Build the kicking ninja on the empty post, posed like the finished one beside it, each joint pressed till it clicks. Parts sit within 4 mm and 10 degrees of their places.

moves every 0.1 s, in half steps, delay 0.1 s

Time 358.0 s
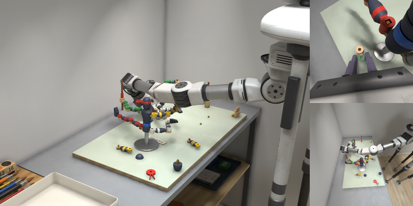C523 R496712728547581535560500420019e529654640

hold
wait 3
R494488495
R489476494
R492462501500498500500
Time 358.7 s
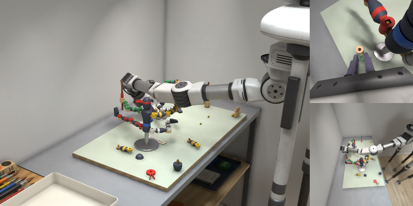C523 R496710727547581535560500420018e528653639

R502450514500496500500
R511430536501494498500
R522416554501492498500
R534412565501490498500
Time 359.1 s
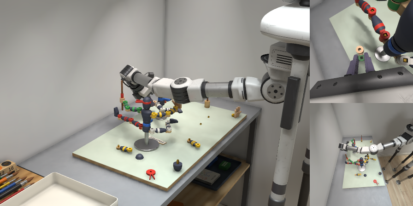C523 R497698732546581537563500422018e528647642

R541414565501488498500
R546422556501490498500
R549432544501492498500
R555442533501492498500
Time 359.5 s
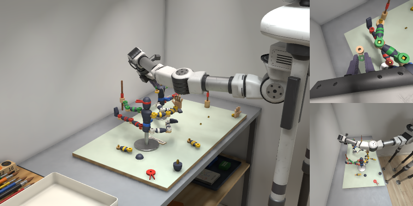C523 R506680745544580541568500427018e528640644

R558450523502492501500
R562462511500494500500
R562472501500496500500
R564482490500496500500
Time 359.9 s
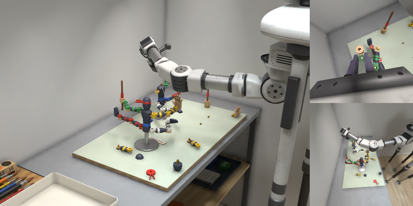C523 R519670749541580543572500431018e526638639

R562492484497498500500
R547498483
R530502487499500502500
R513502492
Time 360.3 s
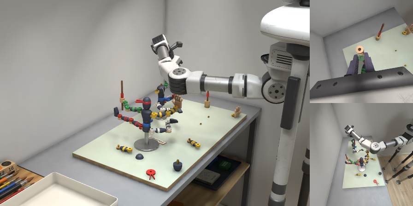C523 R530669746540581543573500432018e524638633

hold
R500500500
hold
hold
hold
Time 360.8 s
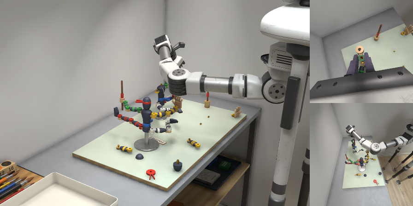C523 R531669745539581543573501432018e523638632

R492504494498500499500
R487506488
R487508488
R490508493499498502500
R495512496
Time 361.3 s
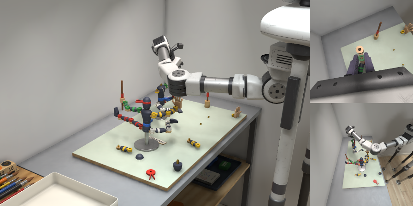C523 R529670743540581543573500432018e523639631

R498514499
R500516500
R500514500
R500508500
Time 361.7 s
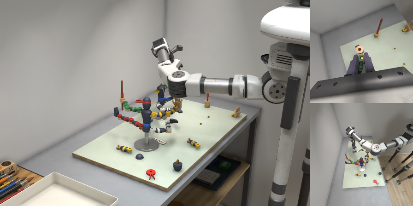C523 R528674743539582543574500433018e523641630

hold
hold
R502512501
R503520502
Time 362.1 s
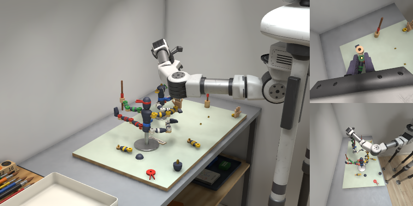C523 R528674743539582543574500433018e523641630

R503526502
R503530502
R503534502
R502538504
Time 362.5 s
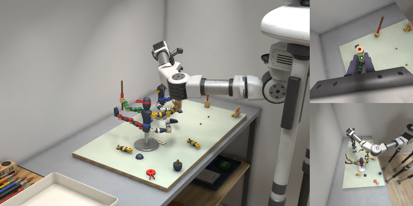C523 R529676744539581544574501433018e523643630

R502538504
R502534501
R502532501
hold
hold
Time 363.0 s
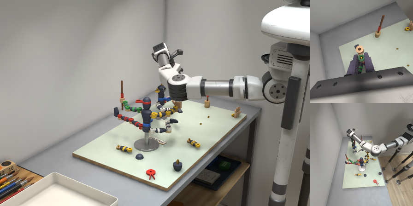C523 R529678744539581544574501433018e523644630

R500516500
R498504499
R498494499
R498488499
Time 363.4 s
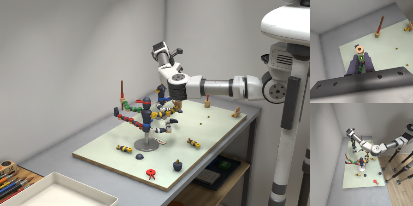C523 R528675743539581543574500433018e523642630

R498488499
R500490500
hold
hold
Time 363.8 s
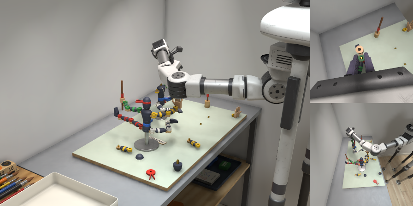C523 R528674743539582542574500433018e523641630

hold
R502496501501500498510
R502496501501500498507
hold
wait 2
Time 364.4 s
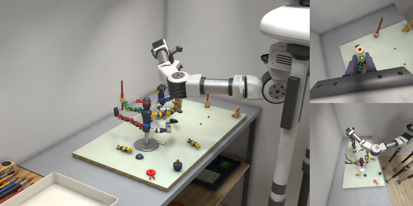C523 R528673743539581543574500433025e523641630

hold
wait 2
R493488492
R486476485
R477464471498502503500
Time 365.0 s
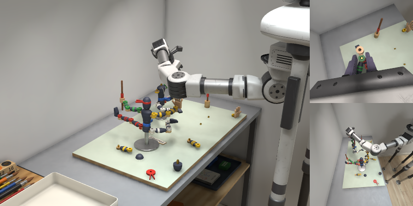C523 R527672742539581543574500433025e523640629

R468462456496506505518
R453470433492512507500
R441482412487516510500
R435492397485520516500
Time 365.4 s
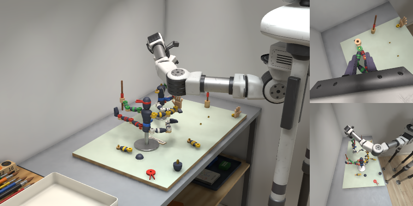C523 R519665731538585537570500428029e521634622

R432496390485522516500
R432500390485522516500
R432502390487522518500
R432502390486522519500
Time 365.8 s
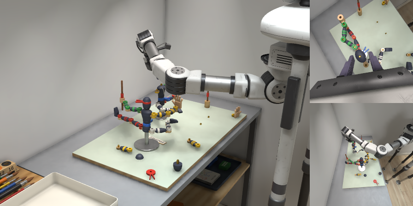C523 R505664708531592523558500418043e520629611

R432500390486524519500
R432500390489524519500
R431502392490524520500
R428502392490524520500e510466440
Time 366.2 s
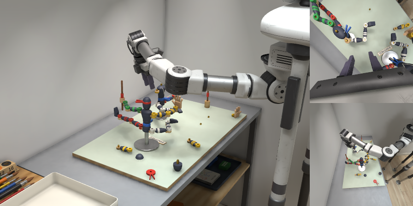C523 R490664684521597510543500410043e520625598

R428504392491524518500e512466440
R427508394494526518500
R428514399496530515500
R431524409498532513500
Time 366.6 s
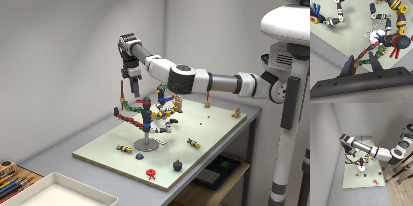C523 R474666661508600502525500403043e523621586

R436536418498534509500
R451546429499536504500
R467554441500538503500
R482566450500540503500
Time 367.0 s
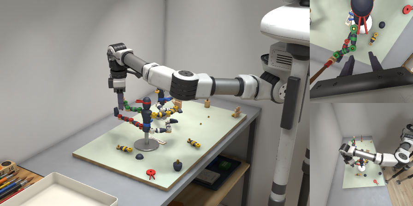C523 R462674644503600500499500400043e524626579

R497576453500542503500
R514590458500546503500
R524596461500548503500
R530588470502546501500
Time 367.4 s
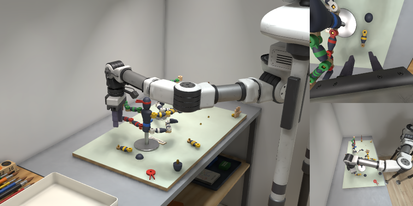C523 R462691634501600500467500406043e527635570

R528572479502538501500
R522550487500528500500
R516530492500516500500
R507512498502508501500
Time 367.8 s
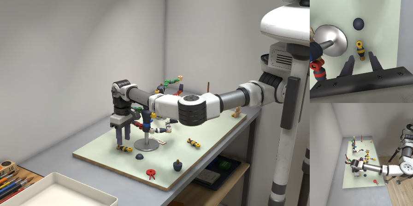C523 R468705630501600500444500417043e530640564

hold
hold
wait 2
R497508500498498499500
R496518502
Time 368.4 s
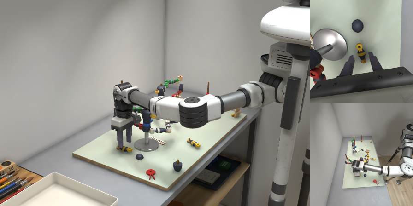C523 R468706630500600501443500418043e531641564

R499526502500498500500
R500530500
R500524500
R499516502
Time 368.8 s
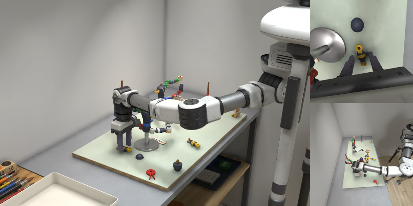C523 R468712630500600500444500417043e531643565

hold
hold
R500500500499500502460
R500500500499500502460
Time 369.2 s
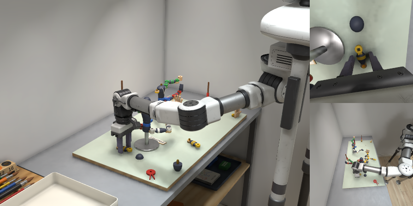C523 R468713630500600500444500417043e530644565

R500500500500500500460
hold
R500500500500500500472
hold
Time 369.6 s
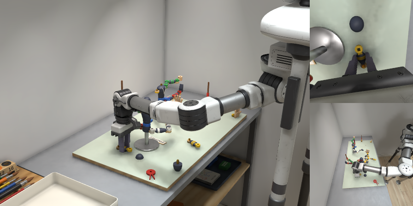C523 R468713630500600500444500417024e530644565

hold
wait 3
R500486500
R498468499500496500500
R493444500498480499500
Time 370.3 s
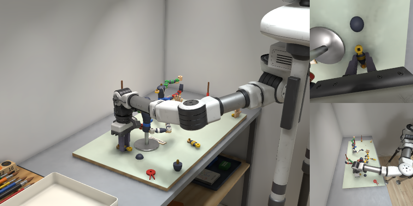C523 R468710630500600500445500417024e530642565

R488426503500464497500
R484414511500448497500e492466514
R484406518500436500500
R490404527499434502500
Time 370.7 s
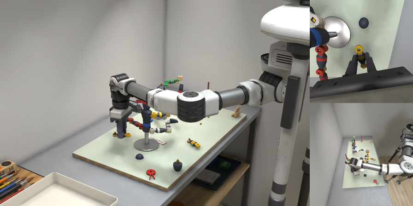C523 R465692632501600500478500402024e528634568

R497406535499434502500
R503414542499434502500
R510424547499436502500
R516440552499438502500
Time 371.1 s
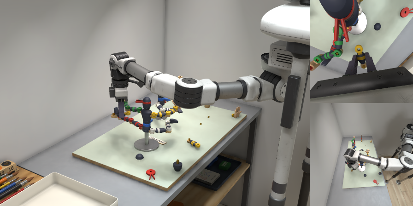C523 R465673641500600499526499403024e526624574

R523454557500440500500
R530468560500440500500
R537480565499440502500
R545492573499436502500
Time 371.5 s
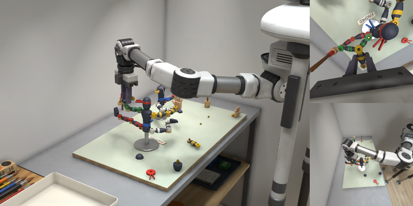C523 R472666653499600499565499424024e524620581

R552500578500434500500
R558508580501432498500
R561512580500432500500
R561514580500432500500
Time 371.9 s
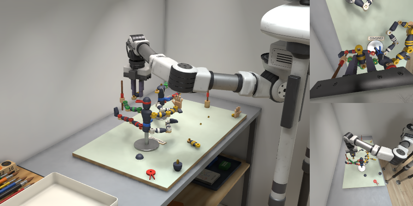C523 R484667671500600499593499464024e522618590

R559514578502432501500
R559514578502434501500
R556514576500436500500
R550514567500444500500
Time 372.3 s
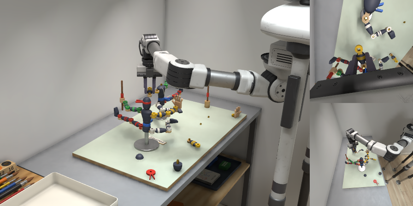C523 R496670687500600499599500512024e521618601

R540512554500454500500
R528508536502468501500
R516504522502480501500
R507502510
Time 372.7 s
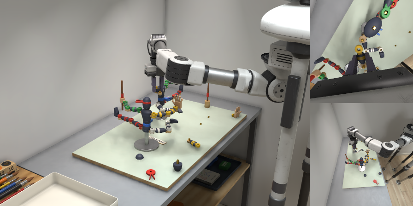C523 R503672696500600500593500537024e521618607

hold
hold
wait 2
R501502508
R505506516
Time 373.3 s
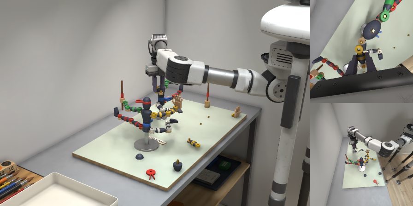C523 R503672696500600500593500537024e521618608

R505508516
R503508512
R502510507
R500512503
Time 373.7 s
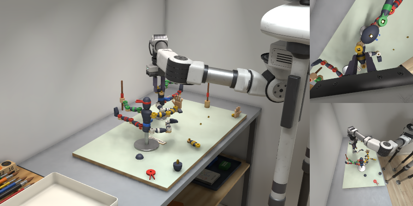C523 R504674700500600500593500537024e521619610

R500514500
R500512500
R500508500
hold
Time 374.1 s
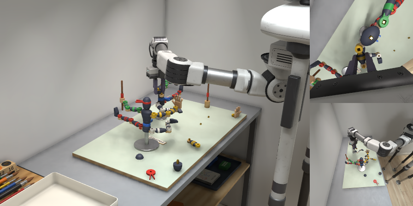C523 R504676700500600500593500537024e520620610

hold
R500500500501500498510
hold
R500500500500500500500
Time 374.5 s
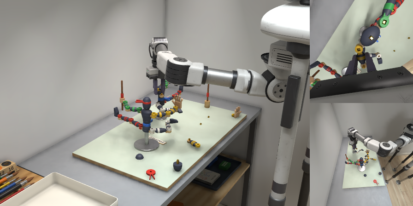C523 R504677700501600501593499537024e520620610

hold
hold
hold
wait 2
R500488500
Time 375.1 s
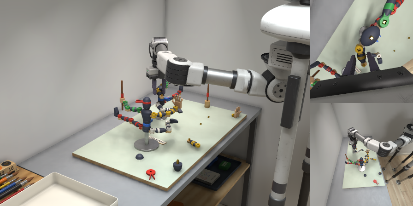C523 R504677700500600501593500537034e520620610

R499476502
R496470509
R490474520500502500467
R485482526499504502500
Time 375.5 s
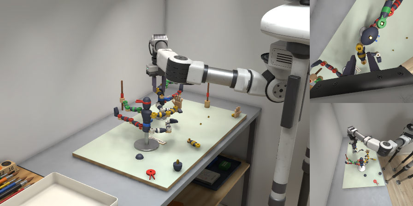C523 R504672701500600501593499537034e521617613

R486492529499504502500
R490502520
R497510508
R499510502
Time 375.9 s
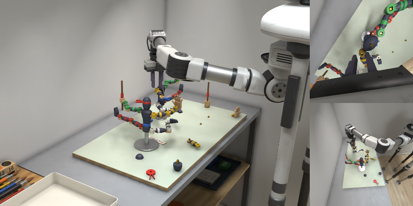C523 R501671706500600500594500535011e521617618

R500508500
R500508500
R500510500
R500516500
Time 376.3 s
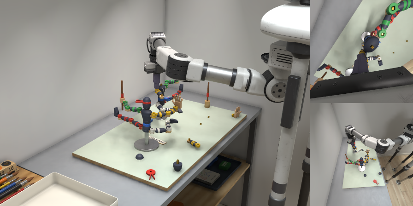C523 R501673706500600500594500535000e521618617

R502522501
R502526501
R503530500
R502532501
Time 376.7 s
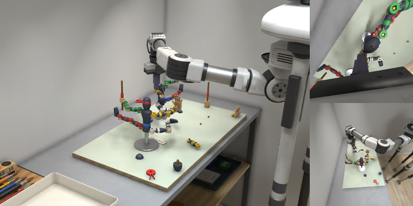C523 R501673706499600501594501535000e521619617

R502530501
R502520501
R502506501497500498536
R502484501
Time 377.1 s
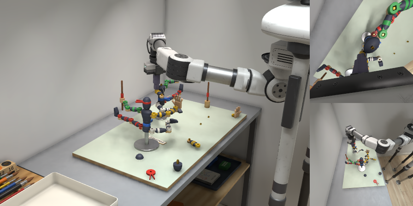C523 R501673706499600501594500535000e521618617

R503460500
R501454498
R500470500
R499488502
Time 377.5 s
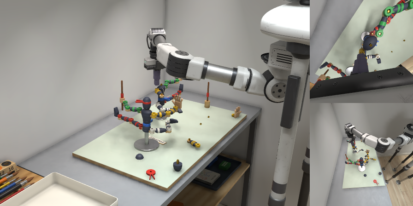C523 R501666706500600500594500535000e522615618

R499496502
hold
hold
hold
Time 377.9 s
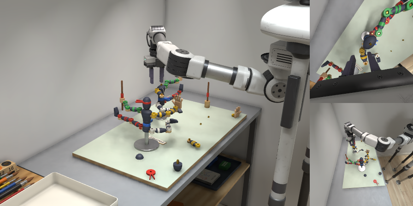C523 R501665706500600500594500535036e522614618

R509502492500500500507
R524504481
R543510465502496501500
R561516451502494501500
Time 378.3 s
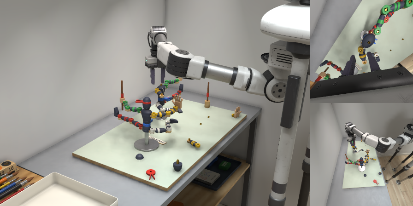C523 R505666703500600500594500535036e521614613

R576524437501494498500
R587532430501492498500
R586540427500492500500e503516422
R584546427502492501500
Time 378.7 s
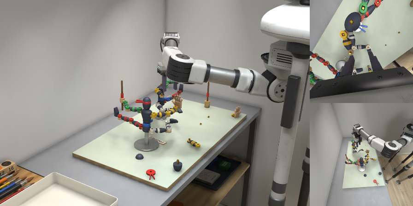C523 R521671690499600502591500540043e521616596

R579554427501492498500
R576558424501492498500
R569558424500494500500
R562558424500494500500
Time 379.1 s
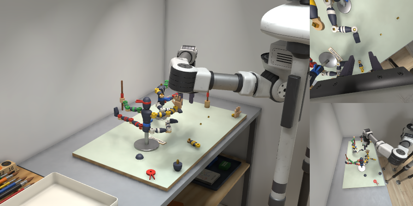C523 R538683674498600503589500546043e524620581

R545554426500494500500
R529552427
R511550428498496499500
R498550429e535530429
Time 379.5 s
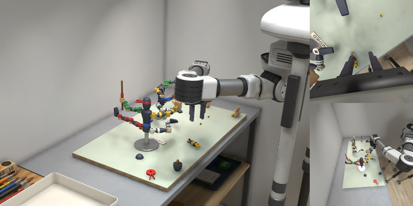C523 R546695658498600503587500548043e529624567

R486548435497498498500e534522438
R482542444495500496500e529514447
R484530461
R489520474498500499500
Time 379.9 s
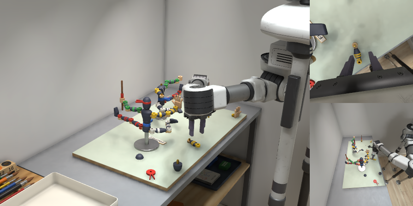C523 R543704645500600501587500550043e536628555

R494510488
hold
R500500500
hold
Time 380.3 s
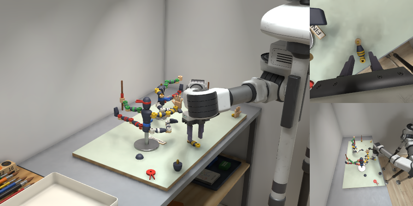C523 R542706643500600500587500550043e537629554

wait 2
R497508500
R496518502
R498526503
R500530500
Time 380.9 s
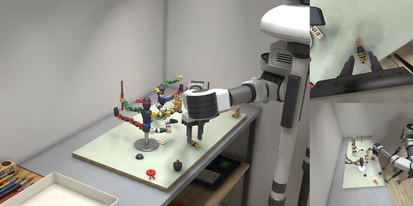C523 R542710643500600500587500550043e536630555

R500524500
R500514500
R500506500
hold
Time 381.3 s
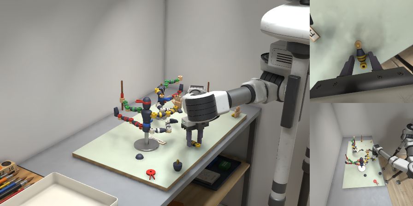C523 R542713643500600500587500550043e536632555

hold
R500500500500500500460
R500500500500500500460
R500500500500500500460
R500500500500500500464
